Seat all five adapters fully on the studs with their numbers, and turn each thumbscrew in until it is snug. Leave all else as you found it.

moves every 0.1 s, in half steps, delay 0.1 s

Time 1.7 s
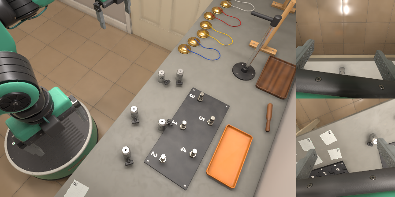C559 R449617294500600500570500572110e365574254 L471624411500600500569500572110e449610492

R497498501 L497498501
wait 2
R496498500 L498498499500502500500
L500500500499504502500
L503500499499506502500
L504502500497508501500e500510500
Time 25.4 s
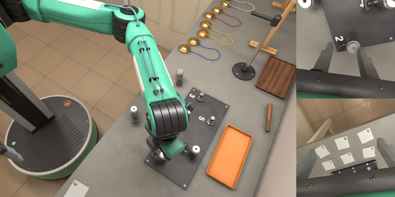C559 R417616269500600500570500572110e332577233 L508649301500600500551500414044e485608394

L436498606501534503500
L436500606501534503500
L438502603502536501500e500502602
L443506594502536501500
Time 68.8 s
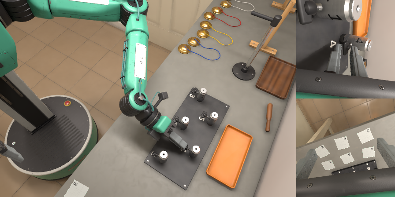C559 R417616269500600500570500572110e332576233 L529663302573552455534416458017e486621419

L501498498533524478500e505474489
L498498499553538467500
L498498499570550456500
L498498499576554453500
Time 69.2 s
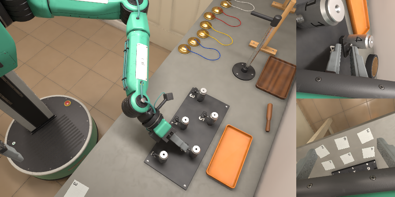C559 R417616269500600500570500572110e332576233 L530664301573552455506430429017e487614417

L500496500576556453500
Re503504499 L500496500575556452500e503450480
L497498501575556452500
L496498500577554452500
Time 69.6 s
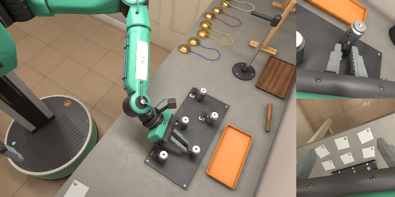C559 R417616269500600500570500572110e332576233 L531664301573551454453488412017e487603414

L497498501577554452500
L497498501576554453500
L499498502576554453500e496460476
L497496501576556453500e498484485
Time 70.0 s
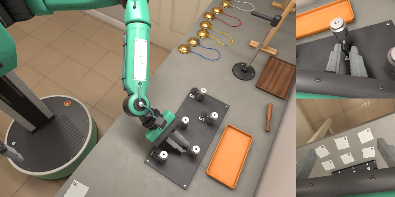C559 R417616269500600500570500572110e332576233 L530664301573552455431554451017e487593410

L497498501574554454500
L499498502562546461500
L497498501550534470500
L498498499528518482500
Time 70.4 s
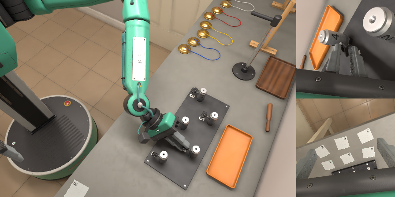C559 R417616270500600500570500572110e332576233 L530664301573552454448584512017e486587406

L498500499508506495500
hold
hold
L492494505481486512507
